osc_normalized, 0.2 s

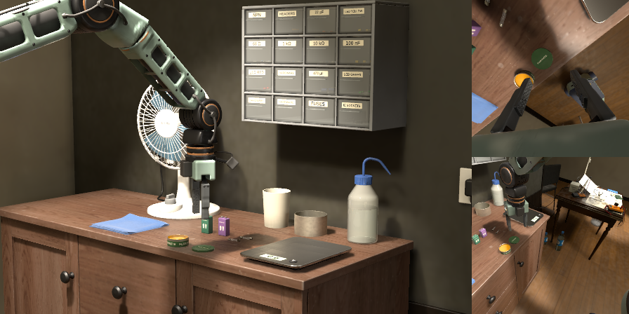R 705 -60 92, 0 0 -100, -50 -86 0, 64. Camera -586 -1299 465, 75 65 -13, 66 -75 0

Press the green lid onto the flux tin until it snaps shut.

[0.011, 0.013, -0.083, -0.004, 0.000, -0.046, -0.60]
